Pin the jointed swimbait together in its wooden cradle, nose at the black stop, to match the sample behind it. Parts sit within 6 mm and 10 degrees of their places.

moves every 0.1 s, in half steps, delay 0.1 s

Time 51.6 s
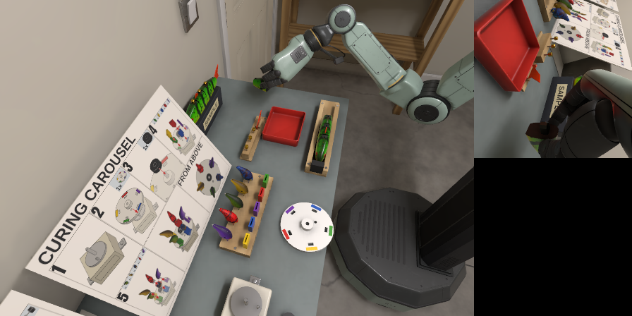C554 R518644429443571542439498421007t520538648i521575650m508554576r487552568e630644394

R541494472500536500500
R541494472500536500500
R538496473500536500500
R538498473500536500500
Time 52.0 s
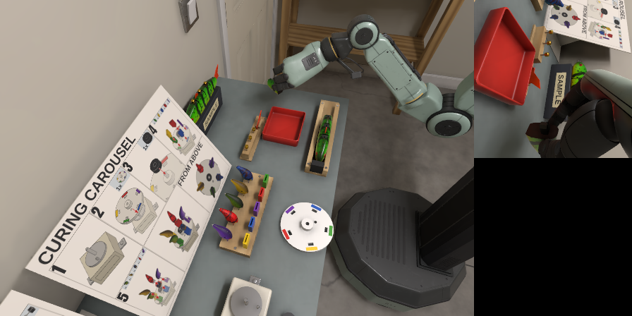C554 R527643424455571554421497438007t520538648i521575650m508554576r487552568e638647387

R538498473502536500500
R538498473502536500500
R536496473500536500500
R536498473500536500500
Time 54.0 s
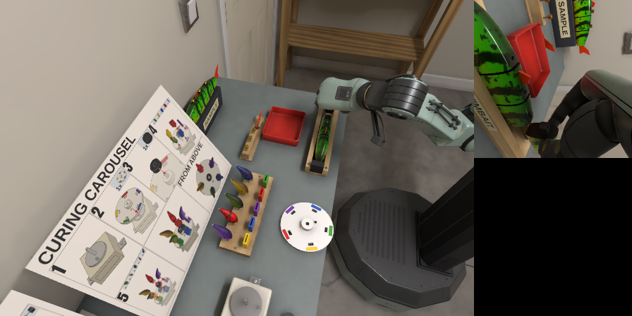C554 R561646404520571568405497531007t520538648i521575650m508554576r487552568e650649376

R502536502507500504500
R500542502507500504500
R498536498
R497520487
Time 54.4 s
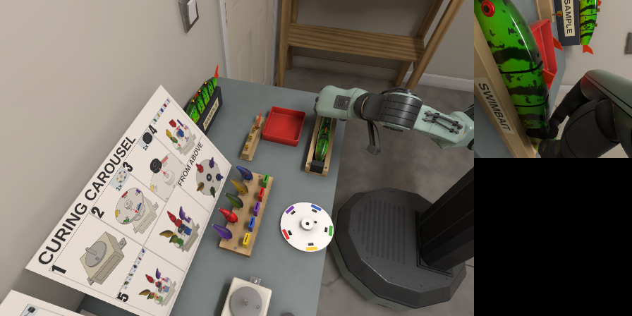C554 R561654404519568571405495531007t520538648i521575650m508554576r487552568e655649378

R494506478
R493500476
R492500478
R495500487
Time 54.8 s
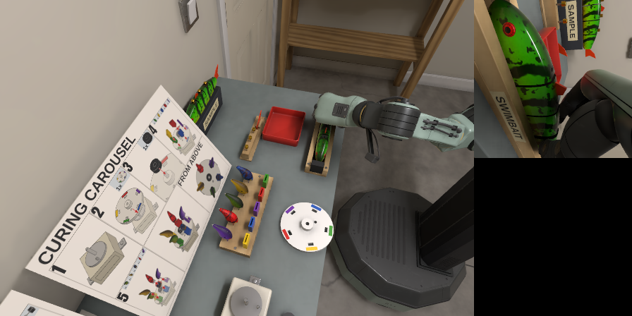C554 R560654399519568571405494531007t519538648i521575650m508554576r487552568e653649377

hold
hold
Rt502507498i501493498
Rt499500500i500499500
Rt500499500i500501500
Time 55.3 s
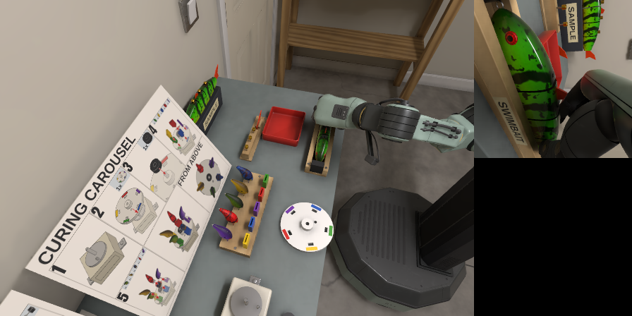C554 R560655399519568571405494531008t519537648i521575650m508554576r487552568e653649377

hold
Rt501500500i500501500
Rt501499500i500501500
Rt500495500i499505500m500500501r500500501
Rt500492500i499506500m500498504r500498505
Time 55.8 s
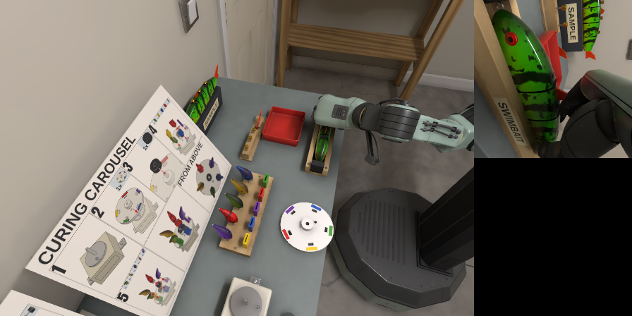C554 R560655398519568571405494531011t519535649i521578650m508554576r487552568e653649377

Rt500495500m500499509r500497508
Rm500501506r500497508
Rm500500503r500499506
Rm500500503
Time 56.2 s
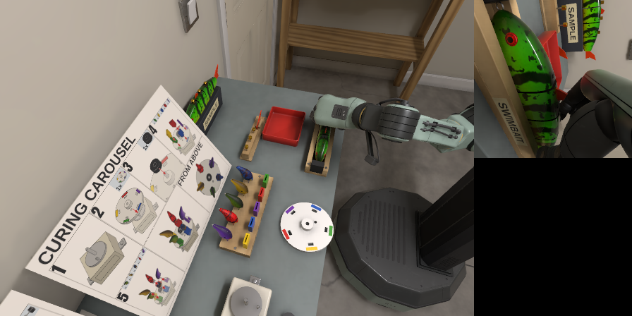C554 R560654398519568571405494531020t519529649i520583650m508553584r487548578e653649377

Rr500500502
Rm500500503
Rm500500503
hold
Rm499500502
R500496500
